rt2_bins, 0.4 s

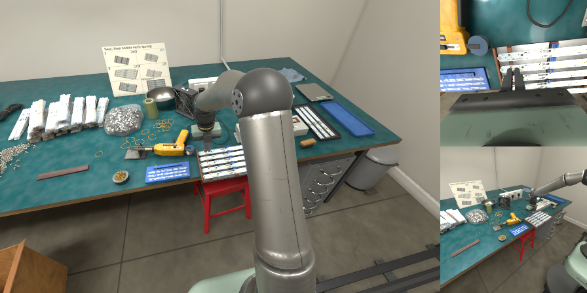R 586 72 68, 1 1 -100, 1 -100 -1, 4. Base. Camera 13 133 640, 70 -14 -70, -20 -98 0

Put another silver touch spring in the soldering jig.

0 134 62 122 127 128 130 241 128 128 128
